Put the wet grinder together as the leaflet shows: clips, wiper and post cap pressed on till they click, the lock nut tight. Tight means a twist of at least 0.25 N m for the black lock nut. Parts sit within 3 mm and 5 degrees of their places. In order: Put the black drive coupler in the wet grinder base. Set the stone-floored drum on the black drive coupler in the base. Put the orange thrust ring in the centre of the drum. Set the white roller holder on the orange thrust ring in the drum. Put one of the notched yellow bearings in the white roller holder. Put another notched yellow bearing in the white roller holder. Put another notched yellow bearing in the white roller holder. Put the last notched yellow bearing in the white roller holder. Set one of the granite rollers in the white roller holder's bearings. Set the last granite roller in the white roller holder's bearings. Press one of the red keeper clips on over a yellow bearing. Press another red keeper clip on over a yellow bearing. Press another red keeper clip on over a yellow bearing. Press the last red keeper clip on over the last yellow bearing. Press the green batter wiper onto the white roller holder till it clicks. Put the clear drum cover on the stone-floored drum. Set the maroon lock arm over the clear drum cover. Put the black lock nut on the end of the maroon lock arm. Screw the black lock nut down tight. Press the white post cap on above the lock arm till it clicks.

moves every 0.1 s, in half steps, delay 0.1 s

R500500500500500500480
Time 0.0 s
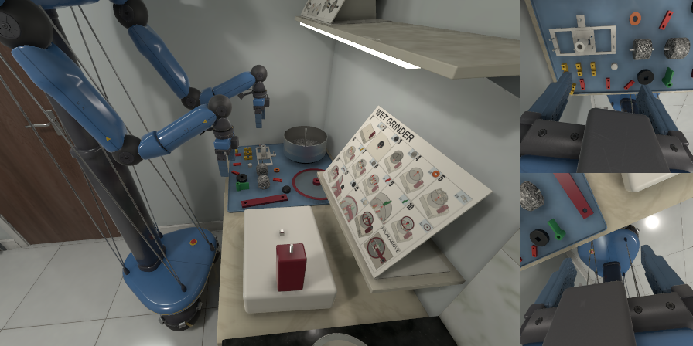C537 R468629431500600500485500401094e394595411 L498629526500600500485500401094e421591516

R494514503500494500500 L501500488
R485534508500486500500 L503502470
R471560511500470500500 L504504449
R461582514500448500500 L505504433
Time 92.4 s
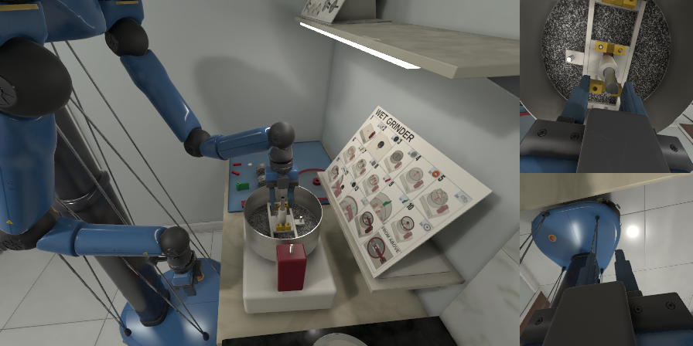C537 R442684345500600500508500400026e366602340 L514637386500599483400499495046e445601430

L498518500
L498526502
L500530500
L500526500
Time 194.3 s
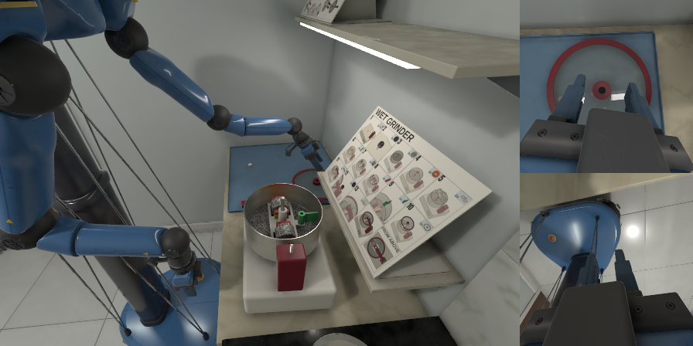C537 R442686345500600500508500400026e367602340 L566663477556582490483500401058e458593464

R500538500e500540500 L500536500e500540500
R500536500e500540500 L498536500e498542500
R500534500e498540500 L500536500e498540500
R500528500e496538500 L500528500e498542500
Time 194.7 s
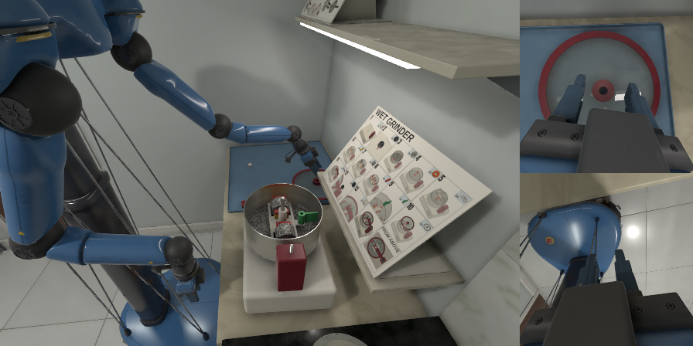C537 R442695345500600500508500400026e367611340 L566672477556582490483500401058e458602464

R500514500e496524502 L500514500e496528500
hold
hold
hold
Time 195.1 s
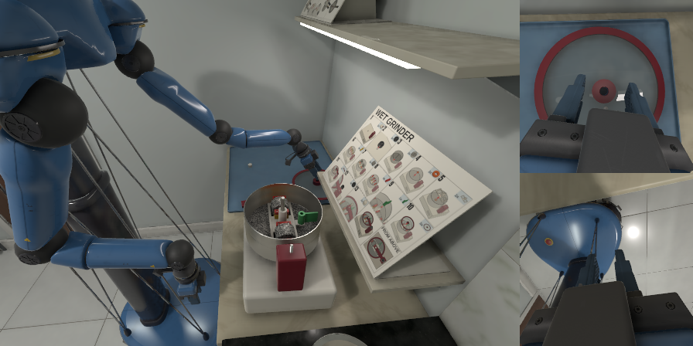C537 R443697345500600500508500400026e366616340 L566675477556582490483500401058e458608464

hold
L498522498
L496544498
L498546500
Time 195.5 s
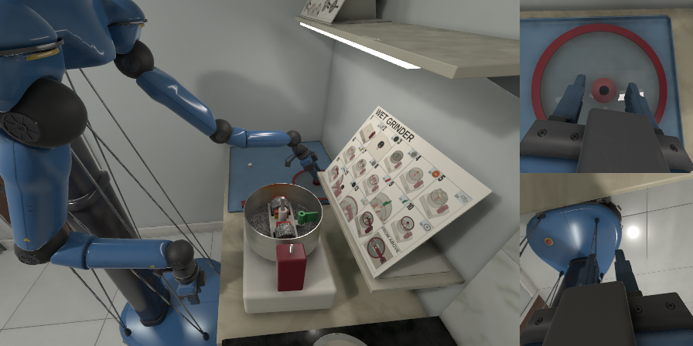C537 R442698345500600500508500400026e366616340 L566678477556582490483500401058e458607464

L500534500
L498520500
hold
hold
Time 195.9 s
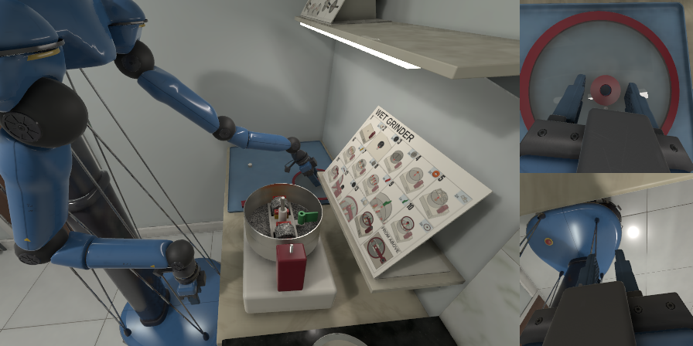C537 R443698345500600500508500400026e366616340 L566685477557582490483500401058e461605465

hold
L500500500500500500460
L500500500500500500460
L500500500500500500460
hold
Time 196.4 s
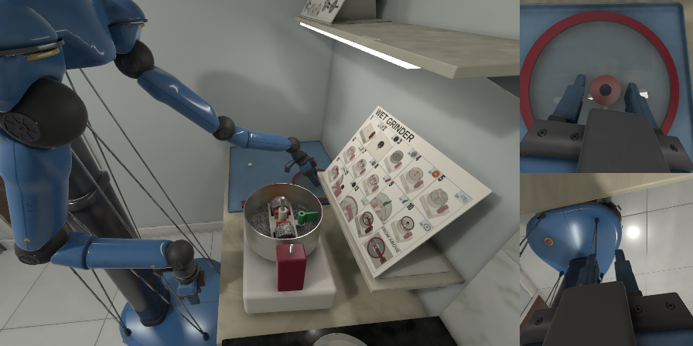C537 R442698345500600500508500400026e366616340 L566685477557582490483500401056e461605465

L500500500500500500460
L500500500500500500490
L498496500500500500490
L494476499500500500490
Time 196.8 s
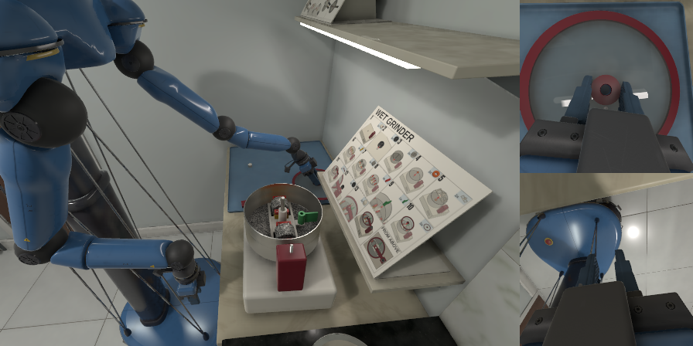C537 R442698345500600500508500400026e366616340 L566685477556582490483500401040e462604465

L488452501
L472432499500502500500
L454422497500506500500
L436418494500508498500
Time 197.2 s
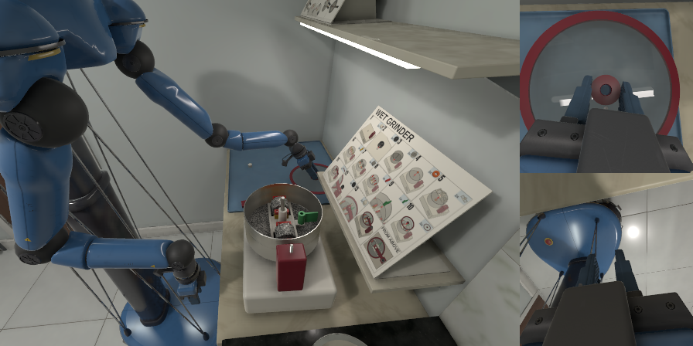C537 R443698345500600500508500400026e366616340 L561674476556582490482500402040e453611463

L420418493500510498500
L411420485500514500500
L412420477500516500500
L415422466500518500500
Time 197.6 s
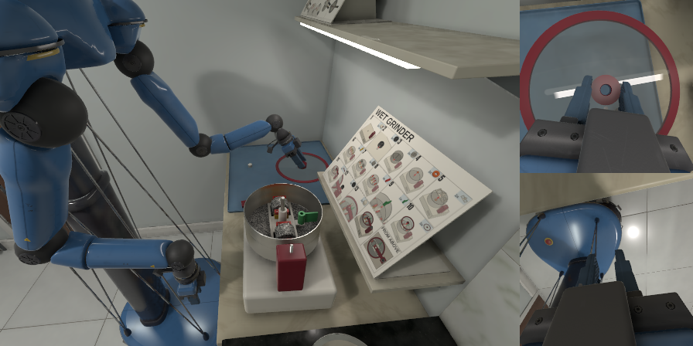C537 R442698345500600500508500400026e366616340 L543655474555582485474500404040e437621461

L419420456498522500500
L426420445498524500500
L433420434500524500500
L443422421500524500500
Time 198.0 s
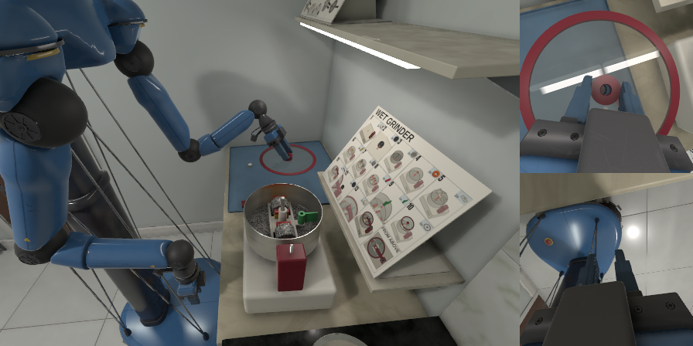C537 R442698345500600500508500400026e366616340 L525638463552582476459500409040e426624458

L454424412500526502500
L467428405500526502500
L476434396498528500500
L485444387498528500500
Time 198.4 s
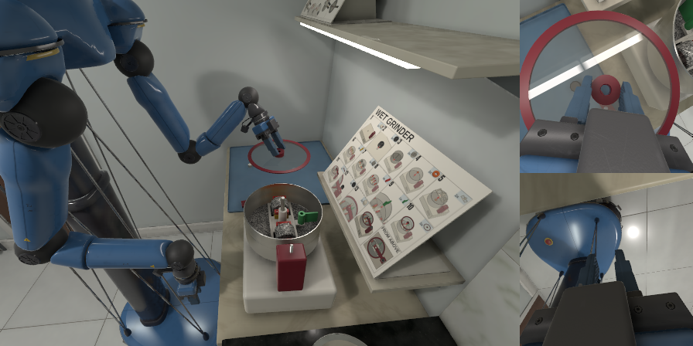C537 R442698345500600500508500400026e366616340 L516622444547582468443500418040e427624455

L492450382498526500500
L496460381498526500500
L498470379498526500500
L501480375500524500500
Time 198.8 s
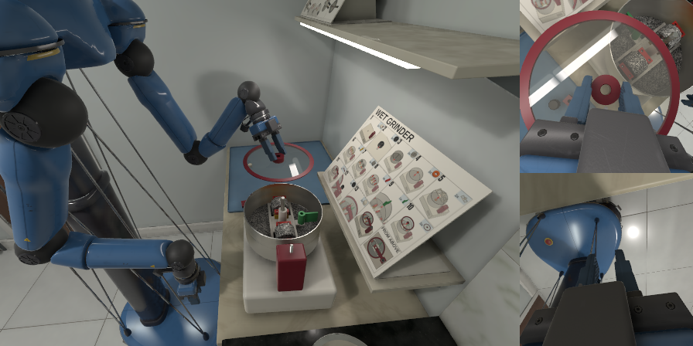C537 R442698345500600500508500400026e366616340 L514613421540582460429500429040e435622449

L503488373500522500500
L504498378498518500500
L506504386498514500500
L503512408498512498500
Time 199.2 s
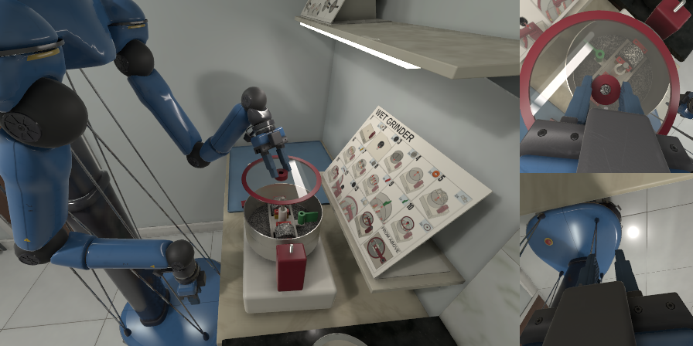C537 R442698345500600500508500400026e366616340 L514611391532582454418500442040e441618438

L502518432498508498500
L501514462
L502504486
hold
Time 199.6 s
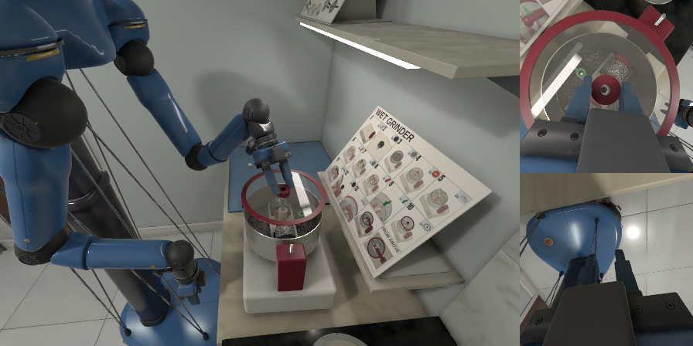C537 R442698345500600500508500400026e366616340 L515614379531582452416500446040e441617433

hold
L500506500
L500514502
L500516502
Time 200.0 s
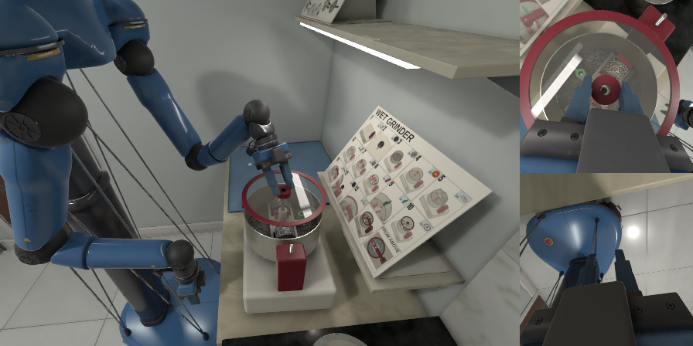C537 R442698345500600500508500400026e366616340 L515615379531582452416500446040e441617433

L500518502
L500526500
L500534500
L498536500
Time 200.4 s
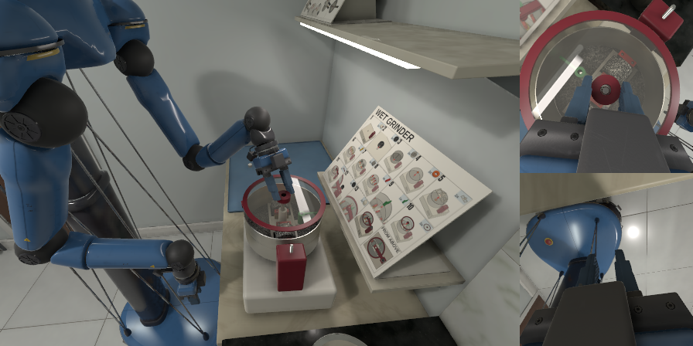C537 R442698345500600500508500400026e366616340 L515621379531582452416500446040e438619434

L498534500
L498528500
L498520500
L500508500
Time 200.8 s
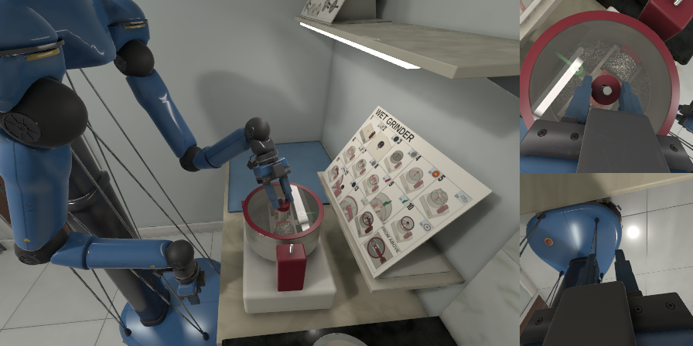C537 R442698345500600500508500400026e366616340 L515628379531582452416500446040e435621436

L500502502500500502500
hold
hold
L500502500500500500514
hold
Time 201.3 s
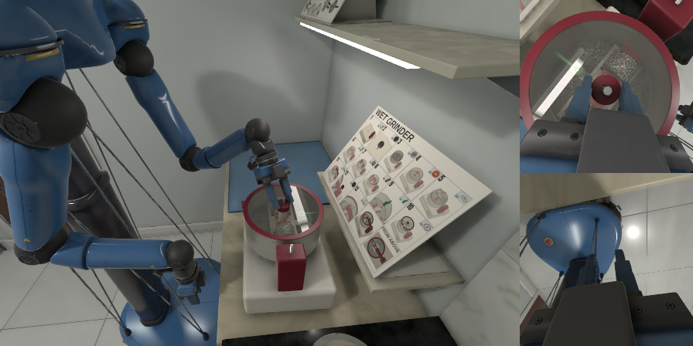C537 R442698345500600500508500400026e366616340 L515628379531582451416500446040e434621436

L500500500
hold
L500500500
hold
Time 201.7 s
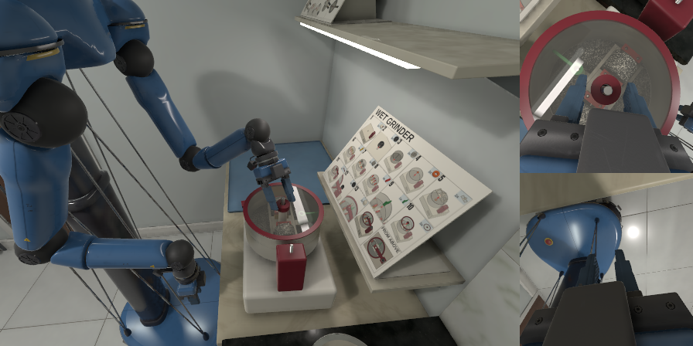C537 R442698345500600500508500400026e366616340 L515629379531582451416500446054e434621436

hold
hold
hold
L500476504500500502496
L501454510502498502500
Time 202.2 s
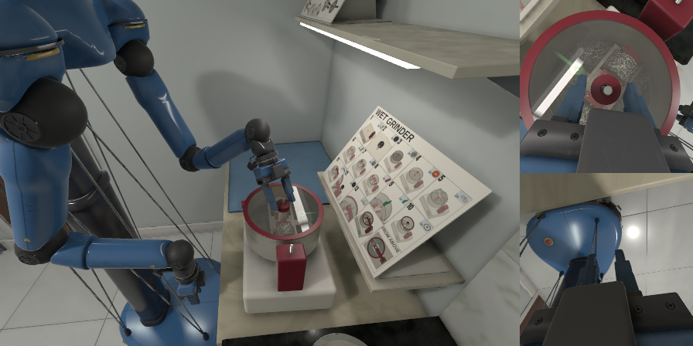C537 R442698345500600500508500400026e366616340 L515629379531582451416500446054e434621436

L503444529502492500500
L502450549502486500500
L501472575502474502500
L500496599503462504500
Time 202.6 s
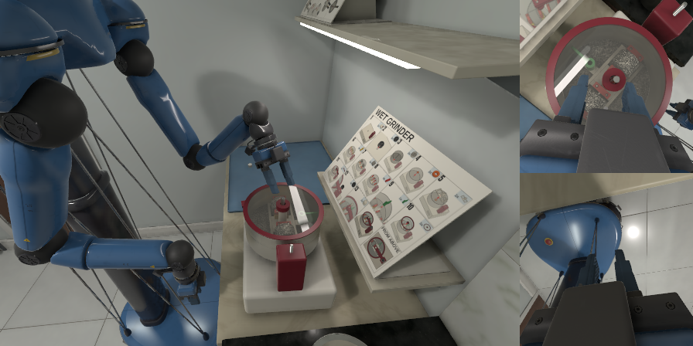C537 R442698345500600500508500400026e366616340 L515617387534583455421500439050e438619436

L494516614505448505500
L490528620505438507500
L482540617505432509500
L477554608505432509500
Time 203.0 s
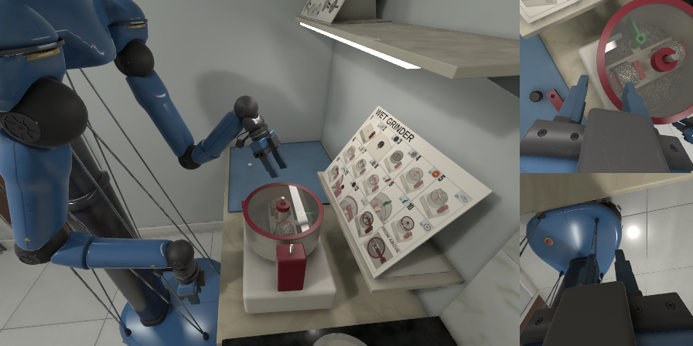C537 R442698346500600500508500400026e366616340 L514621413545585474452499412050e431623443

L475574590505442507500
L477592572503456504500
L477604560502464504500
L478608552502468504500
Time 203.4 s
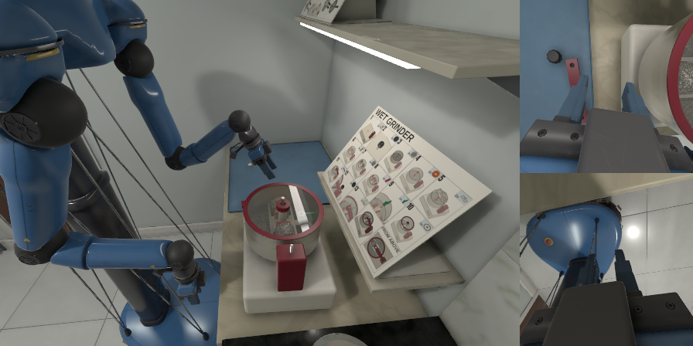C537 R442698345500600500508500400026e366616340 L509639431547588495491499400050e416627448

L478608548502472504500
L476606546500476502500
L475600543500480502500
L475592539502484502500
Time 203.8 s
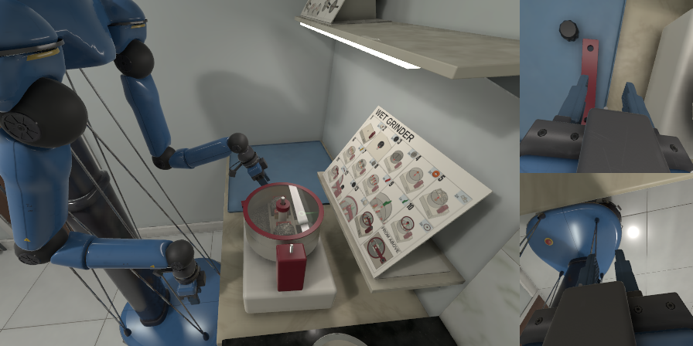C537 R442698345500600500508500400026e366616340 L504663442544589504511499401050e402628451

L480574530500488502500
L485552520500494500500
L493526511500498500500
L498508502
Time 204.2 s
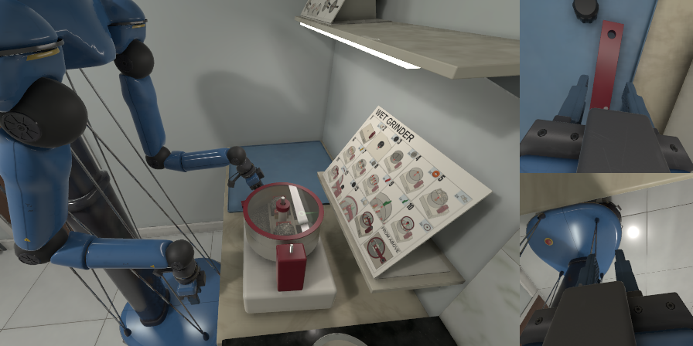C537 R442698345500600500508500400026e366616340 L500677448543590508519500402050e395628451

hold
hold
L498522500502500500500
L496544498
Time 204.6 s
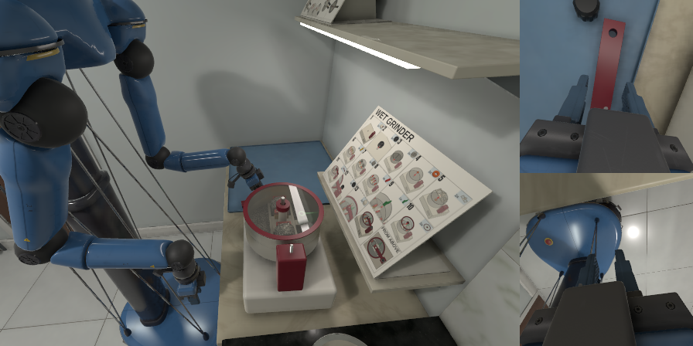C537 R442698345500600500508500400026e366616340 L500678448543590508519500402050e395628451

L496546498
L498536500
L500520500
hold
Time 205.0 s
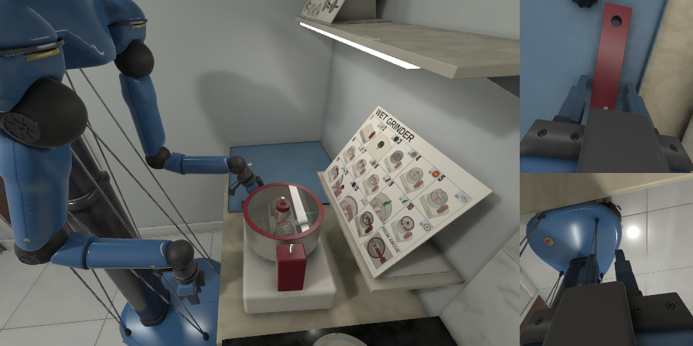C537 R442698345500600500508500400026e366616340 L499687448543590509519500402050e395628451

hold
hold
L498500502500498500460
L498500502500498500460
L500498500500500500460
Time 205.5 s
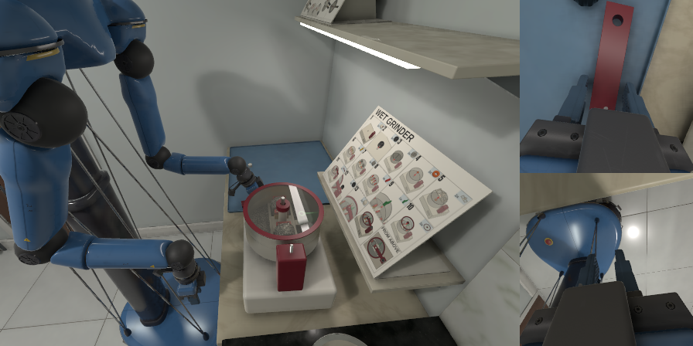C537 R442698345500600500508500400026e366616340 L499688448543590509520500402050e395628451

hold
L500500500500500500460
L500500500500500500490
L502488498500500500490
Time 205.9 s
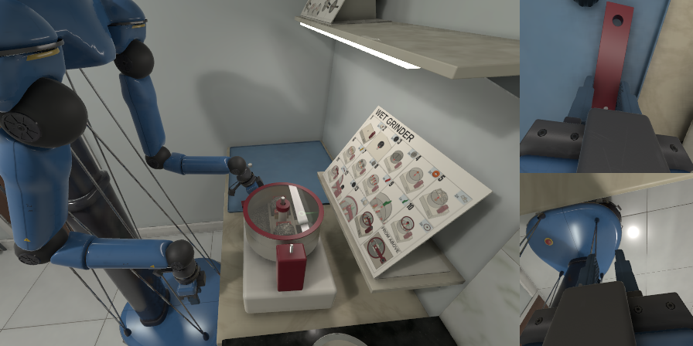C537 R442698345500600500508500400026e366616340 L499687448543590509520500402035e395628451

L507464495500502500490
L518436486500506500500
L529412477500508500500
L538398466500512500500
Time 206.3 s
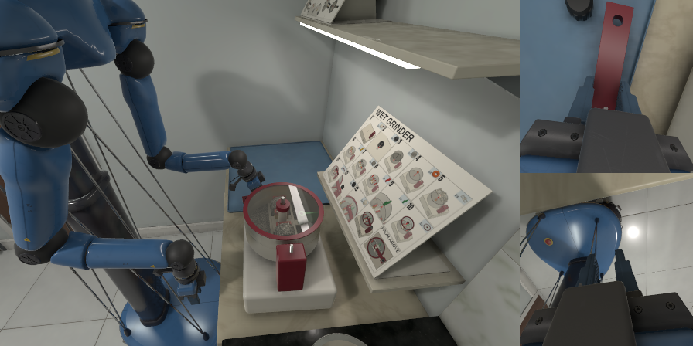C537 R442698345500600500508500400026e366616340 L502677446543590508517500401035e396628451

L543394459500518500500
L546392453500524500500
L544392449500526500500
L541392446500528500500
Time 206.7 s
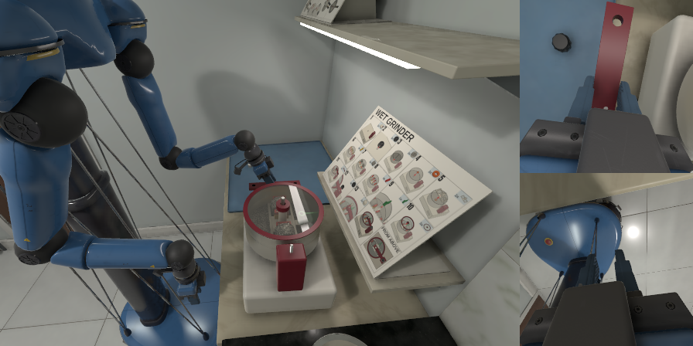C537 R442698345500600500508500400026e366616340 L511653436544590501502500400035e409628449

L537392446500532500500
L536396438500538500500
L537404428500544500500
L537420412500554500500
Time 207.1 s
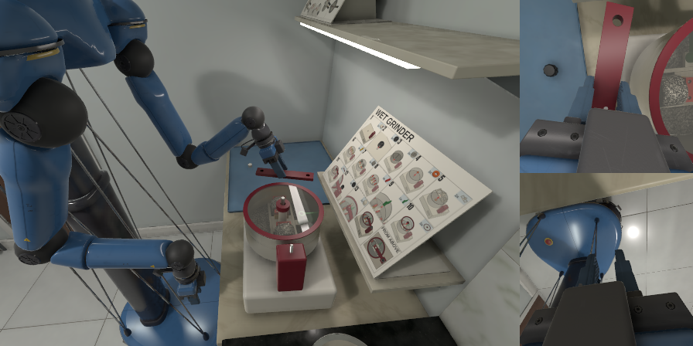C537 R442698345500600500508500400026e366616340 L520630423543590490475501403035e428624445

L533440395500568500500
L524454384498576500500
L510462378498580500500
L497468375498580500500
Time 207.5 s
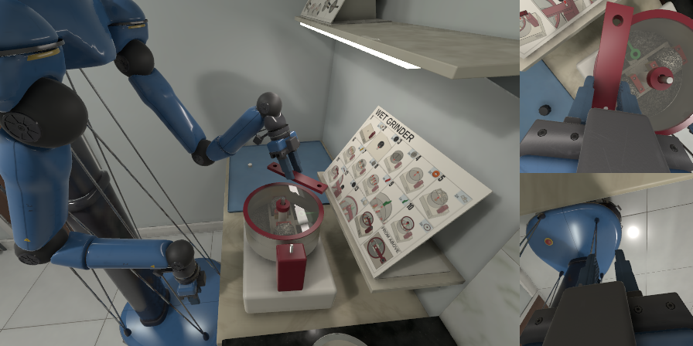C537 R443698345500600500508500400026e366616340 L526618399531590470429500430035e446615437

L485474373498576500500
L470484380500568500500
L461494389500556498500
L461506407498542500500
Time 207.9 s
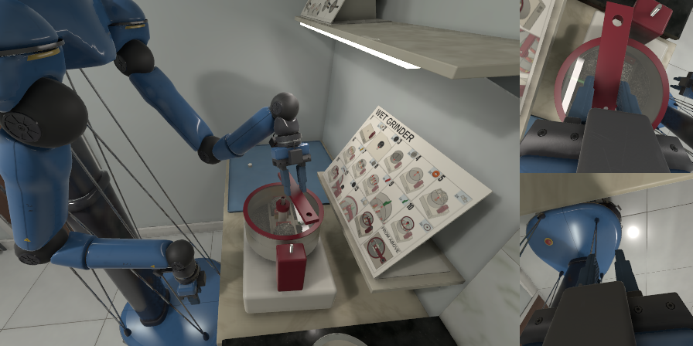C537 R443698345500600500508500400026e366616340 L521613372510590458402500478035e456606426

L466518433498526500500
L476520463498512500500
L490510487
L498502500500502500500
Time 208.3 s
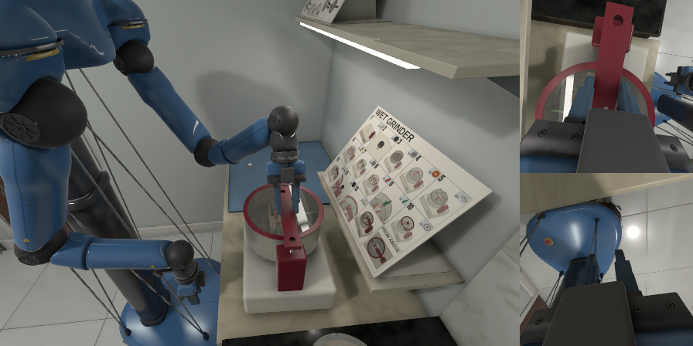C537 R442698345500600500508500400026e366616340 L515616359503590456400501495035e455604420

hold
hold
L502506502
L502512504500498502500
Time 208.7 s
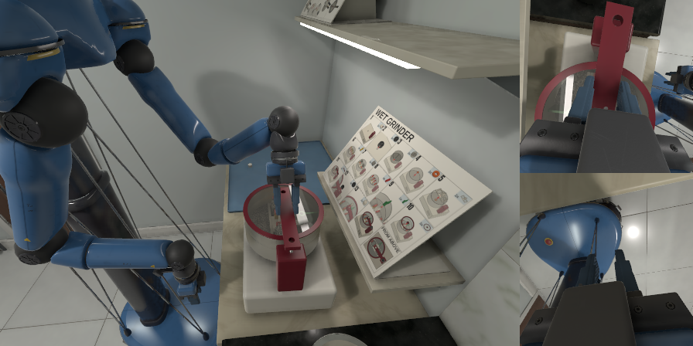C537 R442698345500600500508500400026e366616340 L515616359502590456400501496035e455605420

L500516502
L500518502
L500522500
L500526500
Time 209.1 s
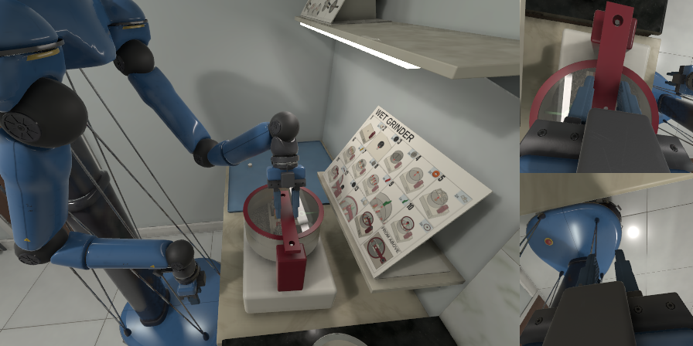C537 R442698345500600500508500400026e366616340 L515620359502590456400500495035e454606420

L498524500
L500518500
L500508500
hold
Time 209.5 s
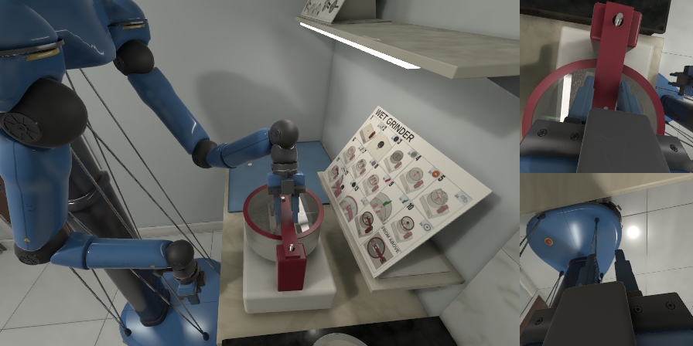C537 R442698345500600500508500400026e366616340 L515625359502590456400500496035e452607421

L500502500500500500500
hold
L500502500500500500513
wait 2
L500500500
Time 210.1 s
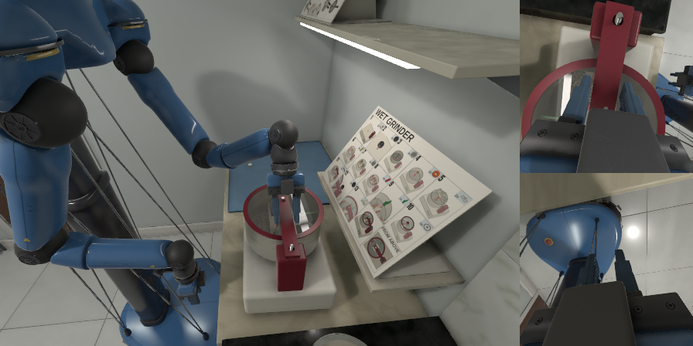C537 R442698345500600500508500400026e366616340 L515625359502590456400500496048e452607422

hold
hold
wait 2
L505474509500498500506
L511452523502496500500
